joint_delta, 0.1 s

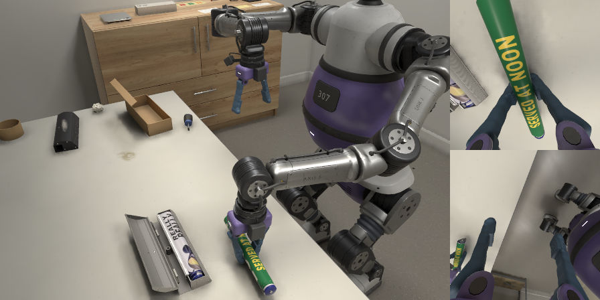R joints 93 11 -82 92 94 -99 -18, 445 3 203, 0 0 -100, -99 -15 0, 100. L joints 66 28 -52 48 57 -90 -83, 655 353 26, 5 0 -100, -99 9 -5, 15. Torso joints 145. Camera 929 844 669, -35 -76 -54, -90 44 -3

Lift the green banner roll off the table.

L501501501502500498501485
